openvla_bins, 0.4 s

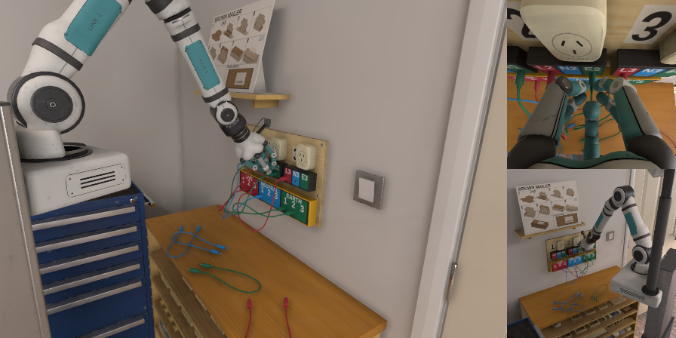R 41 -1 1058, 51 66 56, -19 71 -68, 21, tips 0 -18 147, 17 -5 147, 9 14 146, 12 -17 93, -16 -5 147. Camera 593, 2 -97 -26

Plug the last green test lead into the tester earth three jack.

107 110 108 124 116 140 34 128 128 128 128 128 128 128 128 128 128 128 128 128 128 128
